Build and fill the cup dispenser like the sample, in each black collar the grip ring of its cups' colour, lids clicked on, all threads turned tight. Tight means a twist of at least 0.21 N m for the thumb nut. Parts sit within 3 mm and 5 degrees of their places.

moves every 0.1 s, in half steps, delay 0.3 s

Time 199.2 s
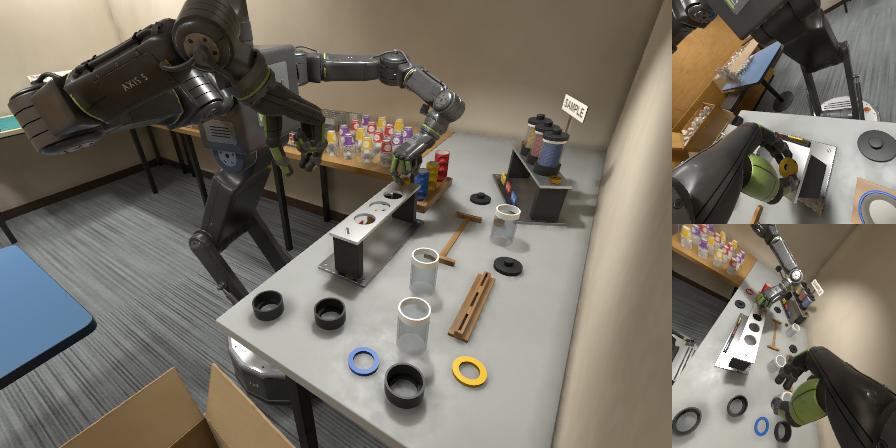C531 R481550383500600500580500560018t515530624i524563625m506563625r490540566l479539560e395526381 L544604481500600500600500502021t517471624i524435625m506435626r489457555l478458551e543540544

hold
hold
hold
Lt499490497i499504499m500505498
Lt501500500i500499500m500501500
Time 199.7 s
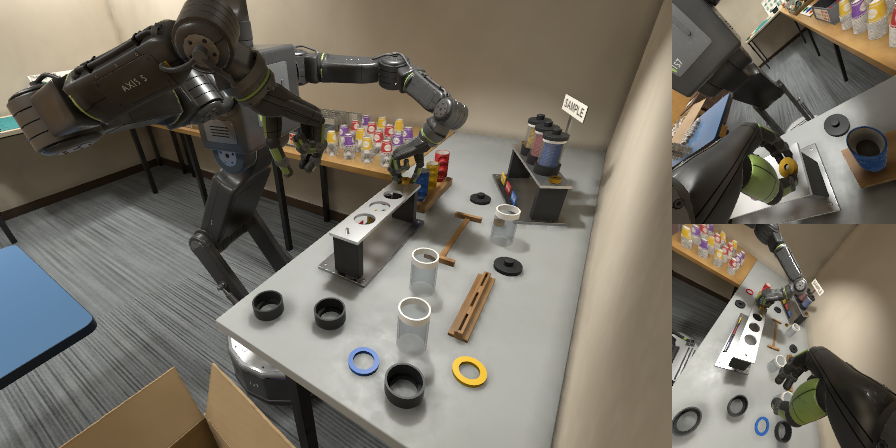C531 R481550383500600501580500560018t515530624i524563625m506563625r490540566l479539560e394526381 L544604481499600500590500456021t516471624i524435625m507435626r489457555l478458551e541539535

Lt500502500i500498500m500498500
Lt500504500i500496500m500496500
Lt499507500i500492500m500490500r500501502l500501501
Lt498508500i499492500m500492500r501504504l501502505
Lt499505500i499496500m500496499r500501505l500501503
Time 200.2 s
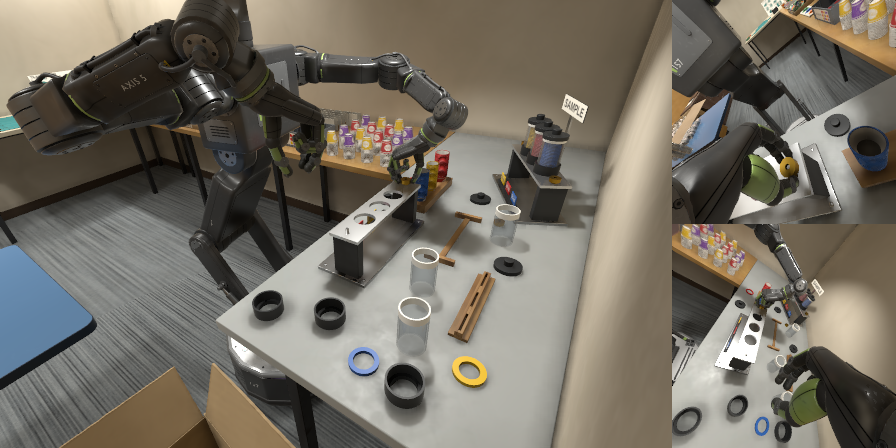C531 R481550383500600501580500560018t515530624i524563625m506563625r490540566l479539560e394526381 L544604481499600500590501455027t517474624i525432625m507433626r489457555l478458551e541539534

Lt499502500r500501503l501502506
L498498504500476500500r500499505
L498498504500434500500e511502548
L501498504500404500500t500499500
L501498504500396500500r500500502l500500501
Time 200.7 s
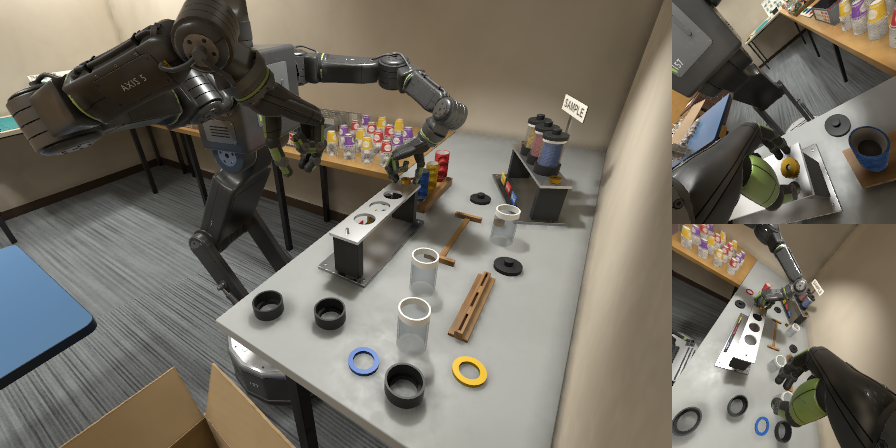C531 R481550383500600501580500560018t515530624i524563625m506563625r490540566l479539560e394526381 L544604481499600500590501457040t515481624i524426625m507426625r490459561l478460556e541539534

L501496504500394500500e508496595
L500498503498394501500
L498496501497394500500r500501501e495482598
L498496501499394498500
Re503496500 L500496503498404501500e490460563
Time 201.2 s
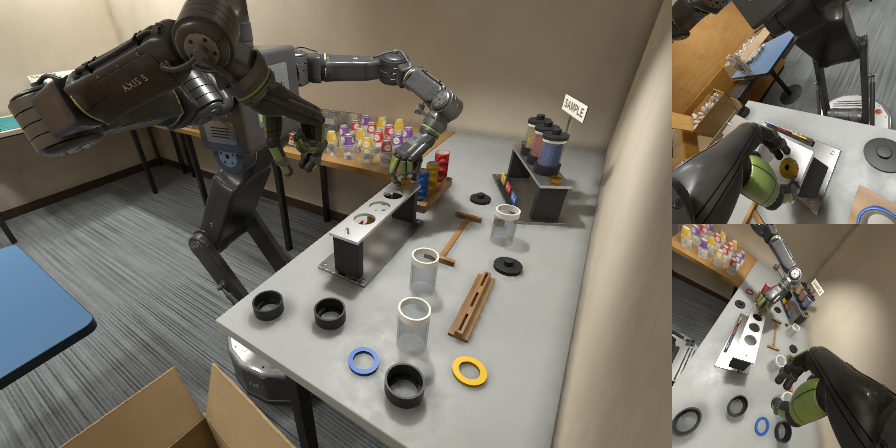C531 R481550383500600501580500560018t515530624i524563625m506563625r490540566l479539560e395526381 L544604481500600501586500552039t515480624i524426625m507426625r490459565l478461559e544539559

L497498503497418503500
L498496501499432498500e493442516
L498496501499440498500
L498498501498446501500
L497500503500450503500e496474495
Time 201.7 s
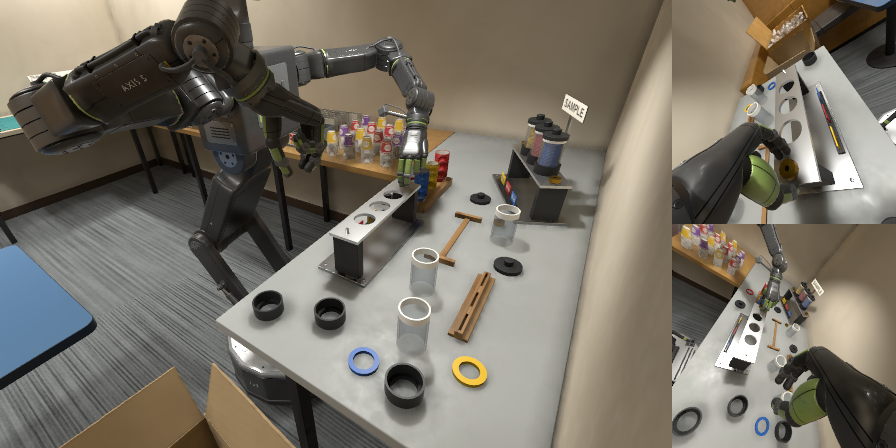C531 R481550383500600501580500560018t515530624i524563625m506563625r490540566l479539560e394526381 L544604481500600500525500597039t515480624i524426625m507426625r490460566l478461559e542531573

L497498503500452500500e500516510
L498498504500446500500
L503498503500438500500
L501500502500430500500
L500498500499418498500
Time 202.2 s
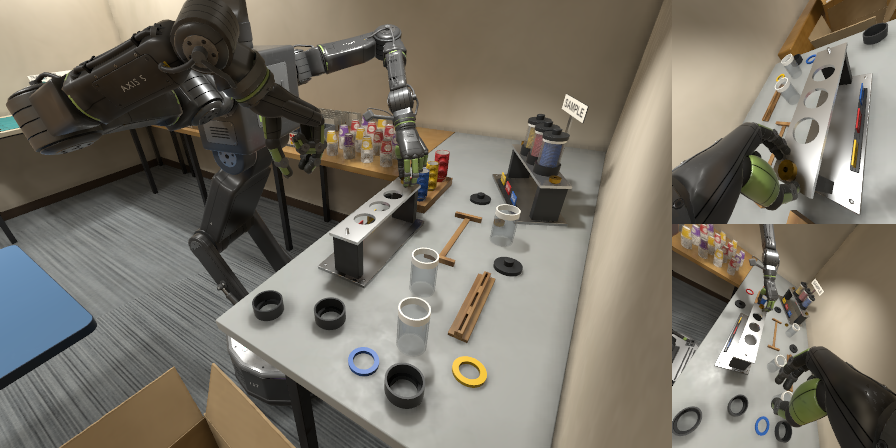C531 R481550383500600501580500560018t515530624i524563625m506563625r490540566l479539560e394525381 L543604481499600501472499596039t515480624i524426625m507426625r490460566l478461559e541524574

L500498500499404498500e512526443
L498498501500394500500
L498498501500394500500e508520403
L498498501500400500500
L497498503500410500500e498516416
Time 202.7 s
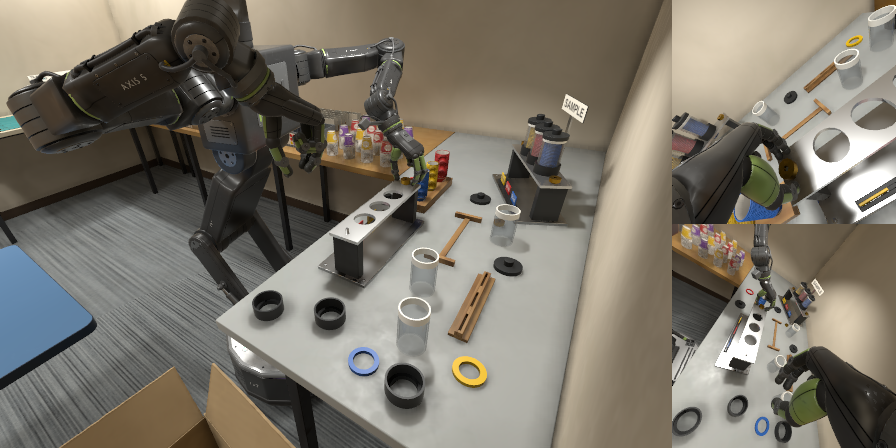C531 R481550383500600501580500560018t515530624i524563625m506563625r490540566l479539560e394525381 L544604481499600500411500546039t515480624i524426625m507426625r490460566l478461559e544532564

L497500505501442502500
L498500504503476500500
hold
hold
Lt500496500i500504500m500504500
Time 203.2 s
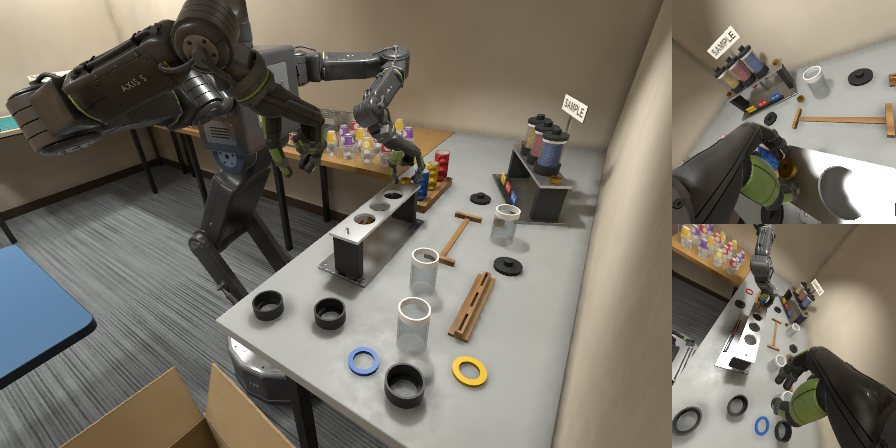C531 R481550383500600501580500560018t515530624i524563625m506563625r490540566l479539560e394525381 L544604481500600500401500485039t515480624i524426625m507426625r490460566l478461559e544536548

L498498501t500495500
Li500504500m500504500
Lt500496500i500504500m500504500
Lt499497500i500504500m500504500
Lt499496500i500504500m500504500
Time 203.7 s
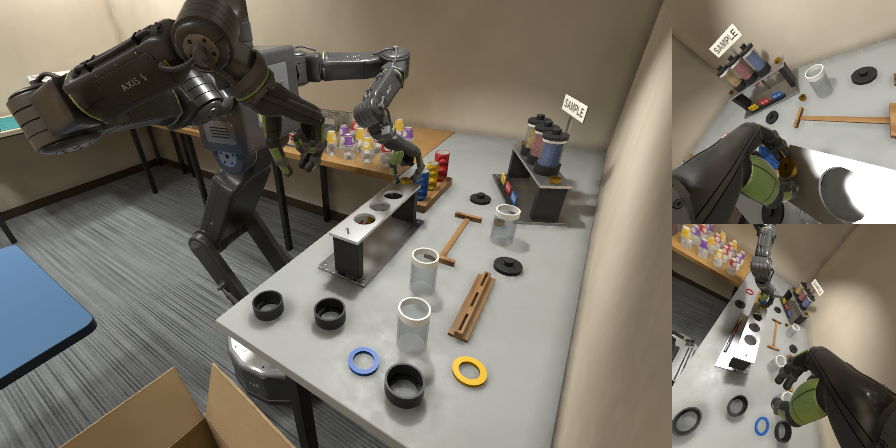C531 R481550383500600501580500560018t515530624i524563625m506563625r490540566l479539560e394525381 L544604481500600501401500484032t516477624i524429625m507429625r490460566l478461559e544536547

Lt500496500i500504500m500499500
Lt500496500i500504500
Lt501495499i500502500m499504499
Lt501489497i499505498m499507498r500500497l501499498
L500498503500504500500
L500498503498534501500t501488496i499506498m500507498r500500497l501499497
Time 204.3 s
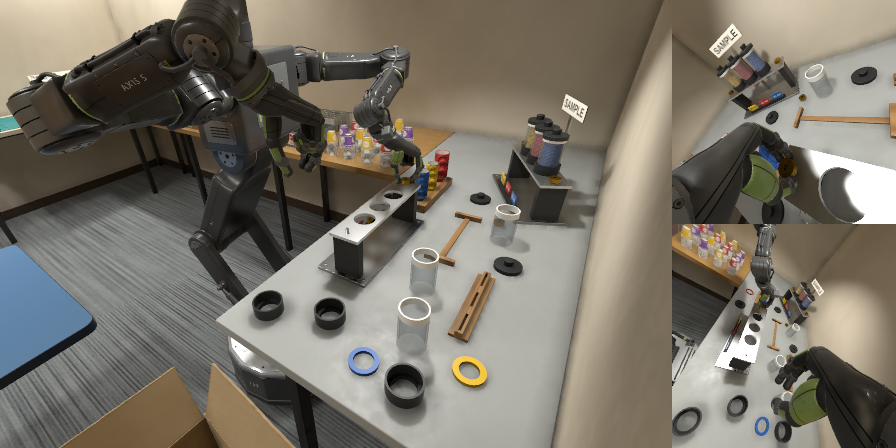C531 R481550383500600501580500560018t515530624i524563625m506563625r490540566l479539560e394525381 L544604481500600500401500484025t515472625i524434626m507431625r490460566l478461559e544536547

L500498503498570501500m500506498r500500497
L500498503499594498500r500500497l500500498e502476584
L500498503499600498500r500500497l500500498
L501498502500604500500t500487496r500500497l500500498
L501496502500604500500t500485496i499507498m500507498l500499498e487478576
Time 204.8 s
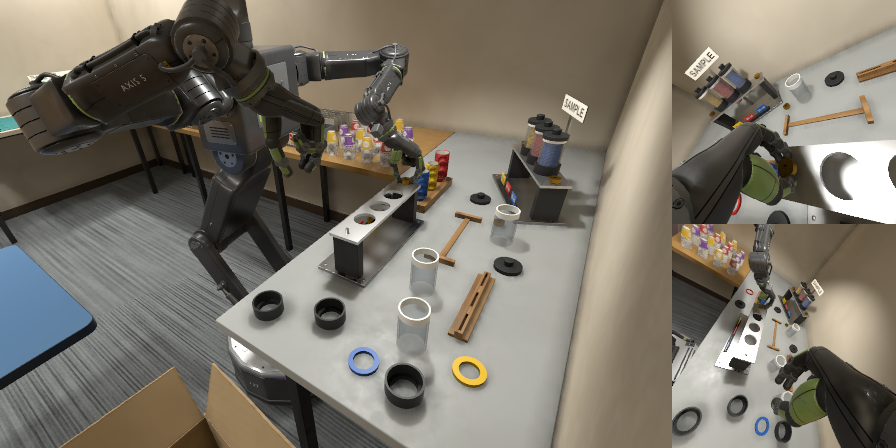C531 R481550383500600501580500560018t515530624i524563625m506563625r490540566l479539560e394525381 L543604481499600500402499519022t515471624i524435625m506433625r490460562l479460556e544535554

L501496502497592500500t500482495i499507498r500499497l500499498
L500498500497578500500i499508498m500507498l500499498e491458520
L500496500498568501500t500481494l500499498
L502496499498558501500r499499499
L502496499500548500500
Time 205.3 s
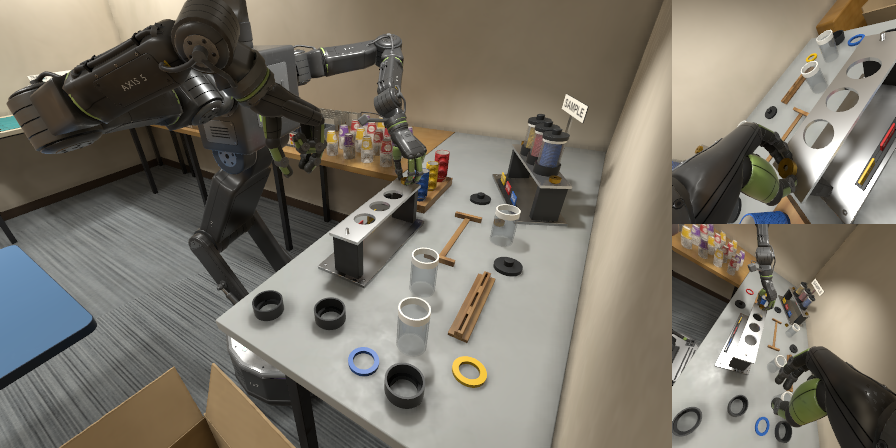C531 R481550383500600501580500560018t515530624i524563625m506563625r490540566l479539560e394525381 L543605481500600501460499592022t515472624i524435625m506434625r490459557l478459552e541526574

L502496499499546498500e503516500
L502496499499548498500r500498499
L502496499498554501500
L502496499500560503500
L502496499500566500500
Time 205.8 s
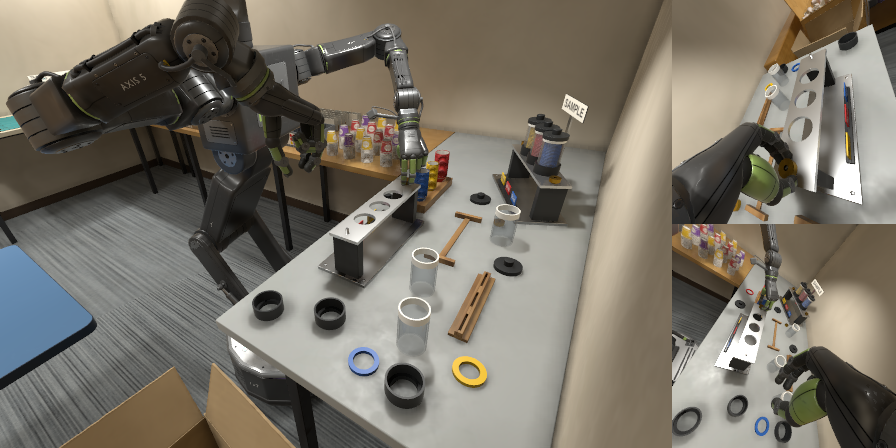C531 R481550383500600500580500560018t515530624i524563625m506563625r490540566l479539560e394525381 L543604482500600500508500600022t516472624i524436625m506435625r490458556l478458551e541524574

L499498498500582500500
L499498498500598500500e511534429
Re502504499 L499496498500606500500
L497496497501606502500t498482494
L496498498501606502500e497512396
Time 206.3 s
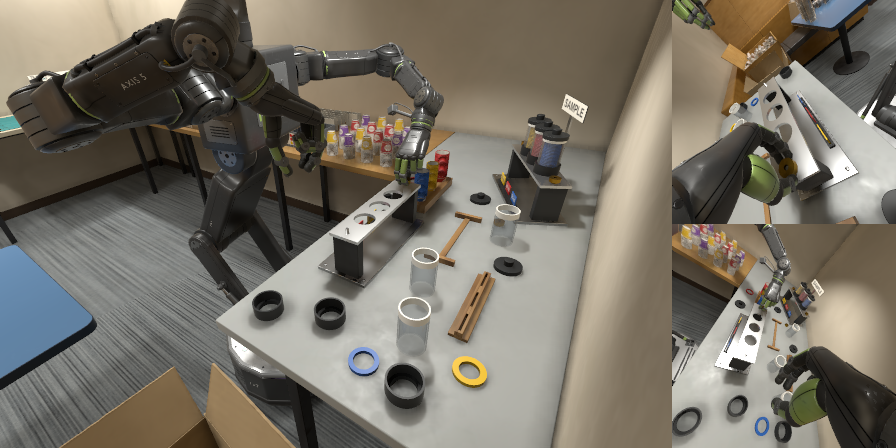C531 R481550383500600500580500560018t515530624i524563625m506563625r490540566l479539560e394525381 L544604482500600500571500571021t516471624i524435625m506434625r490457556l478458551e543537566

L495496497500608500500
L493496498500608500500
L493496498503596500500e482498413
L493496498503560500500
Lt497483494
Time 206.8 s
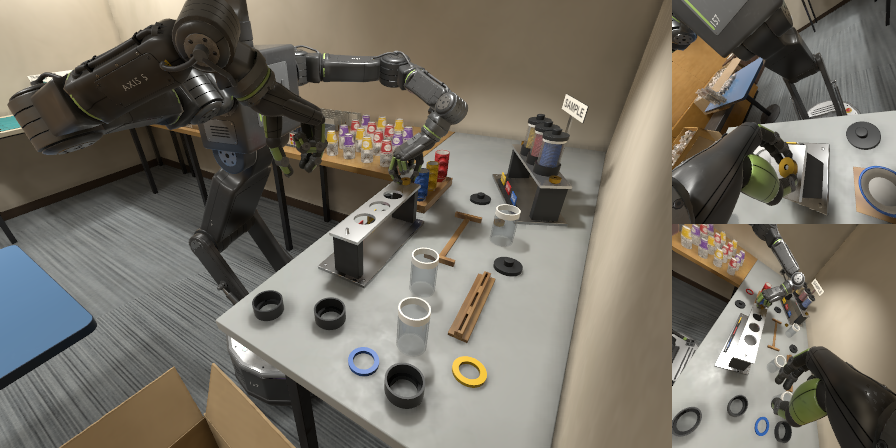C531 R481550383500600500580500560018t515530624i524563625m506563625r490540566l479539560e394526381 L544604481500600499598500480021t516471624i524435625m506434625r490457556l478458551e543540541

hold
hold
Lt497488496i499506498m500505498
Lt500496499i500502499m500502499
Lt500501500i500499500m500499500
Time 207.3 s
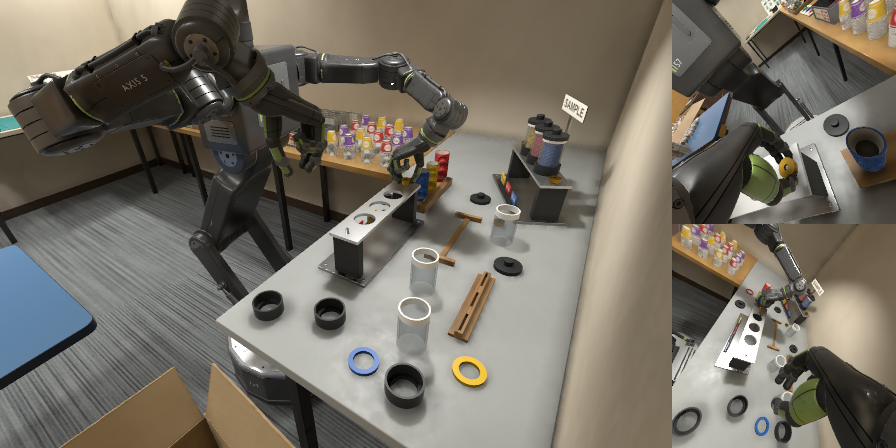C531 R481550383500600500580500560018t515530624i524563625m506563625r490540566l479539560e394526381 L544604481500600500590500456022t516471624i524435625m506434625r490457556l478458551e541539535

Lt500503500i500496500m500496500
Lt500505500i500494500m500494500
Lt499507500i499492500m500493500r500501502l500500503
Lt499506500i499495500r500502506l501502505
Lr500502504l500502503
L499498506500490500500t499501500r500502506l501502505
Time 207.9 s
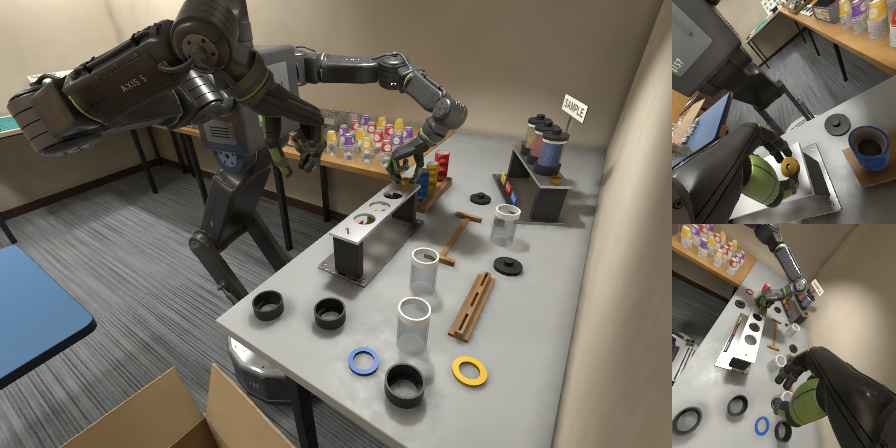C531 R480550383500600501580500560018t515530624i524563625m506563625r490540566l479539560e394526381 L544604480500600500590500456031t516476624i524430625m506430625r490457556l478458551e541539534

L500498503500452500500r500501505e507500530
L500498503500414500500l501501504
L501498504500396500500e515502584
L499498506498394501500r500500501l500500501
L498496504498394501500r500500501e505494594
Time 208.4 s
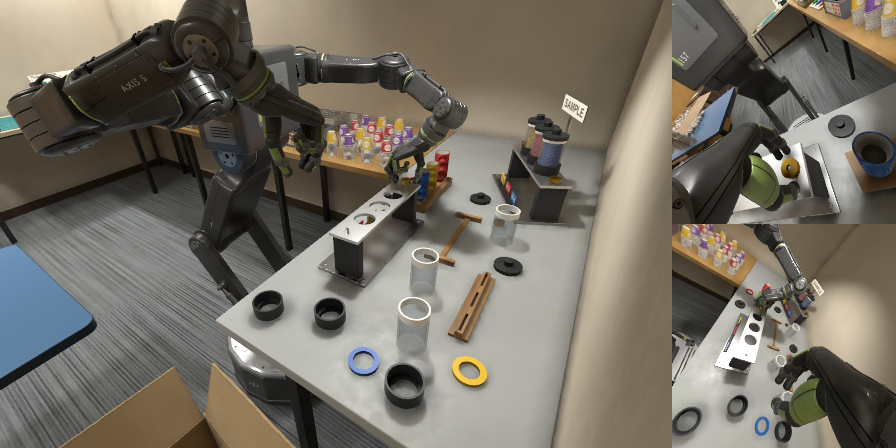C531 R481550383500600501580500560018t515530624i524563625m506563625r490540566l479539560e394526381 L543604481500600500595500469039t515481624i523426625m506426625r490460563l479461557e542539537

L500496503498394501500
L500496503499394498500e495476588
L498498501497398500500
L498496501497410500500e490456550
L498496501498422501500
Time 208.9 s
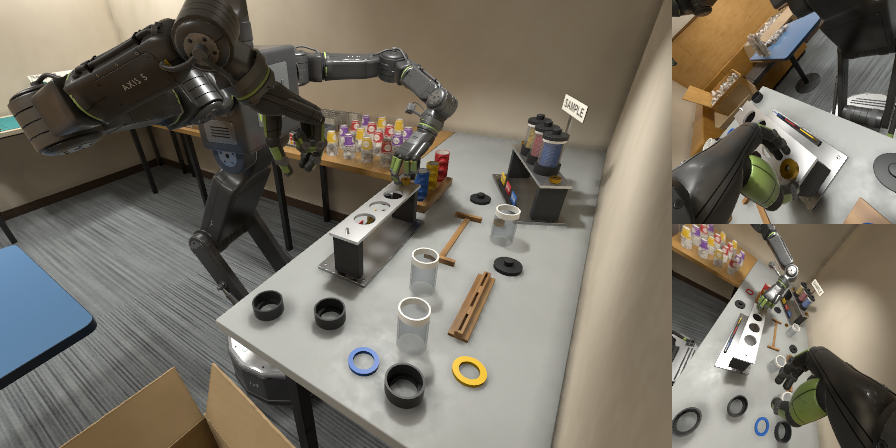C531 R481550383500600500580500560018t515530624i524563625m506563625r490540566l479539560e394526381 L544604481500600501579500561039t515480624i523426625m506426625r490460566l478461559e544538562

L498496501498432501500e493428498
L498498501498444501500e494436487
L498498501498452501500e496466493
L496500501500454500500e501510507
L498498504500448500500
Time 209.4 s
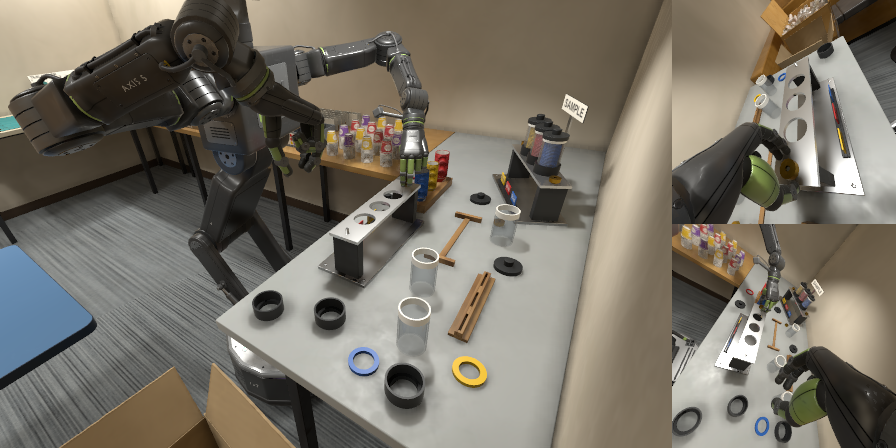C531 R481550383500600501580500560018t515530624i524563625m506563625r490540566l479539560e395526381 L544604481500600501506499600039t515480624i523426625m506426625r490460566l478461559e541521572

L501498504500438500500
L501498502500434500500
L500498500499422498500
L500498500499406498500
L500498500500398500500e513520424
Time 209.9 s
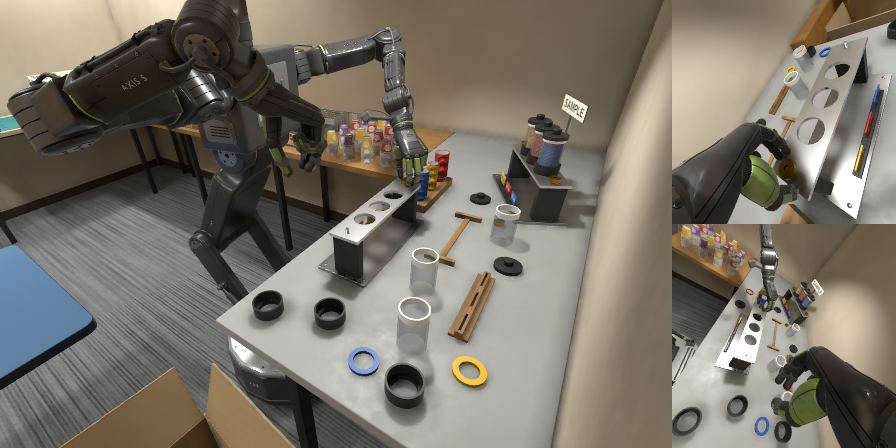C531 R481550383500600501580500560018t515530624i524563625m506563625r490540566l479539560e394526381 L543604481499600501464499593039t515480624i523426625m506426625r490460566l479461559e541525574

L498498501500394500500
L498498501500396500500e503518404
L497500503500404500500
L495498504501430502500
L497498505501468502500
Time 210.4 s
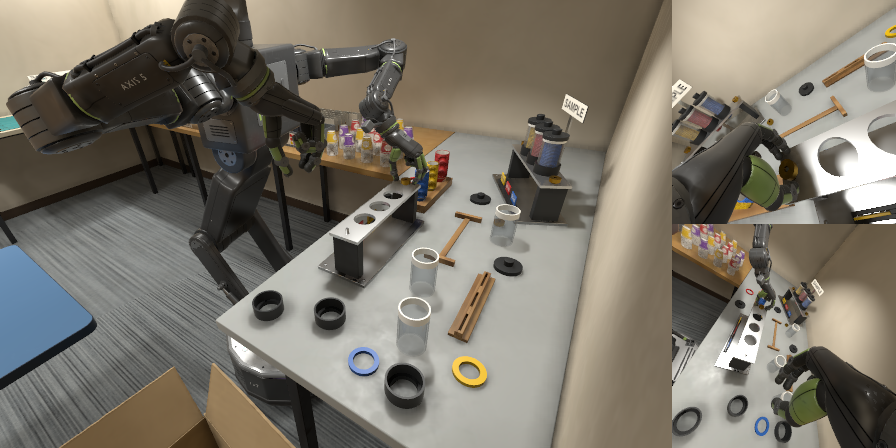C531 R481550383500600501580500560018t515530624i524563625m506563625r490540566l479539560e394525381 L544604481500600500406500534039t515480624i523426625m506426625r490460566l479461559e544533560

hold
L501500504502500499500
hold
L498498501500500500500
Lt500496500i500504500m500504500
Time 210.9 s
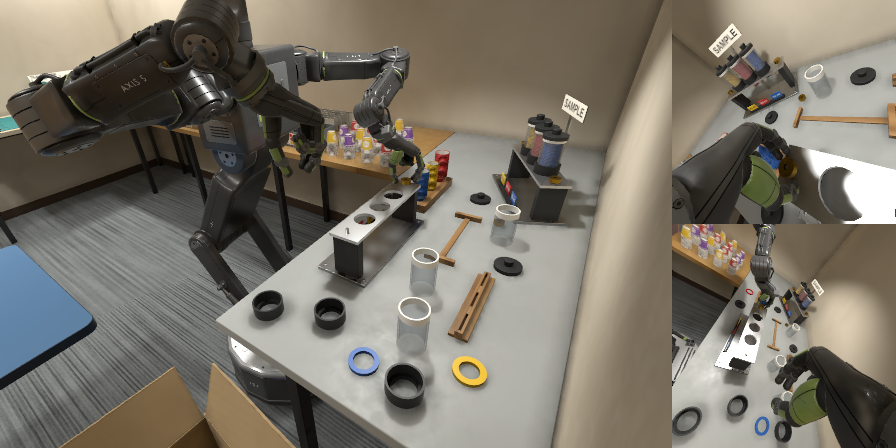C531 R481550383500600501580500560018t515530624i524563625m506563625r490540566l479539560e394526381 L543604481500600500401500484039t515480624i523426625m506426625r490460566l479461559e544536548

hold
Lm500504500
Lt500497500i500504500m500504500
Lt500497500m500504500
Li500504500m500504500
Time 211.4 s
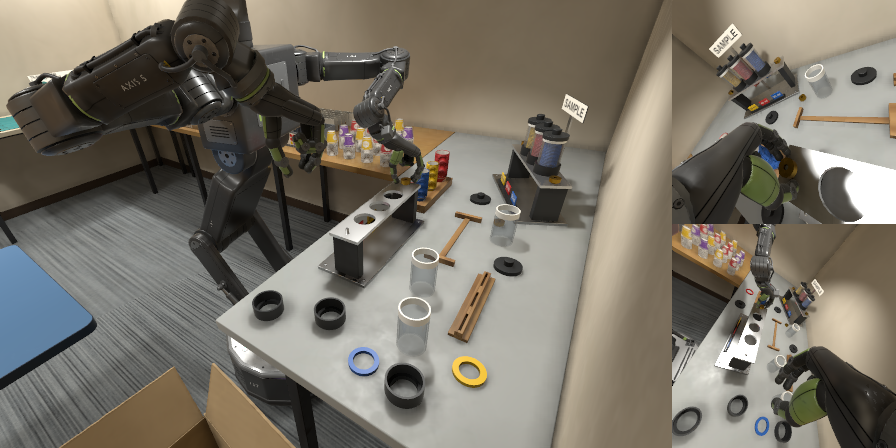C531 R481550383500600501580500560018t515530624i524563625m506563625r490540566l479539560e394526381 L543604481500600500401500484032t515477624i523430625m506430625r490460566l479461559e544536547

Lt500497500i500504500m501500500
L498498501t500497500i500504500
Li500499500m500499500
Lt500501500i500501500m500501500
Lt501493499i499504499m500505499r500500499l500500499
Lt501486496i499508498m500508497r500500497l501500497
L500498503500524500500t501491498i499506499m500506498e503490516
L500498503500560500500t501490497i499506498m499506498r500500497
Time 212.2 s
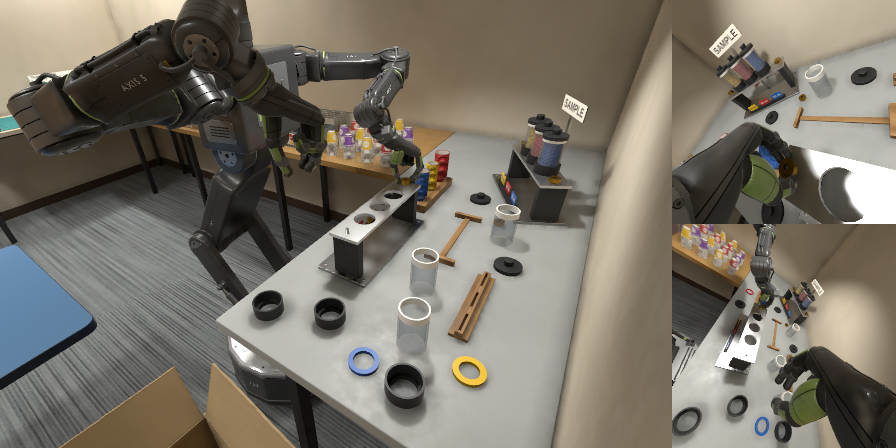C531 R481550383500600501580500560018t515530624i524563625m506563625r490540566l479539560e394526381 L544604481500600500401500484026t515473624i524433625m506432625r490460566l478461559e544536547

L500498503500586500500t501489497r500500497l501499497e503476576
L500498503498600501500t501488497i499507498m500507498
L500498503498604501500r500500497e492482590
L500498503499606498500t500485496r500500497l500500498
L500498500499596498500t500483495i499508498m500507497l500500498e489472559
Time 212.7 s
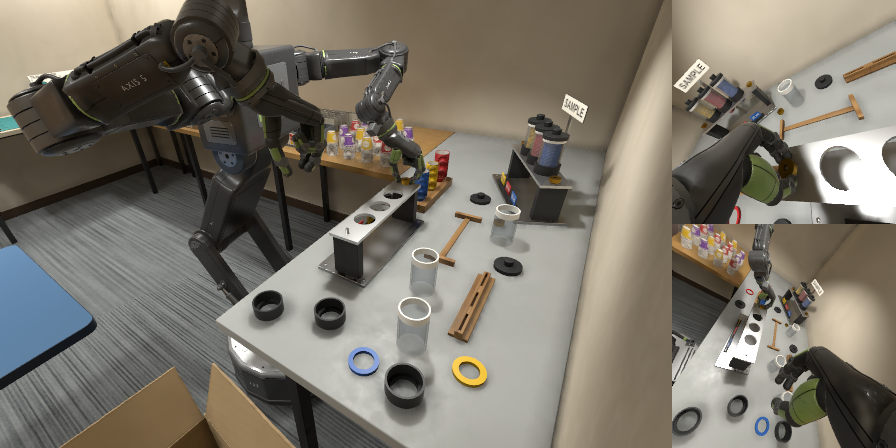C531 R481550383500600501580500560018t515530624i524563625m506563625r490540566l479539560e395526381 L543604481499600501405499531022t516472624i523435625m506434625r490460561l479460555e544533557

L500498500498582501500t500481494i499509498m500508497r500499497l500500498e491460523
L500498500498570501500l500499498e493448501
L500496500497560500500
L500496500499552498500r499499499
L502496499499546498500e502506496
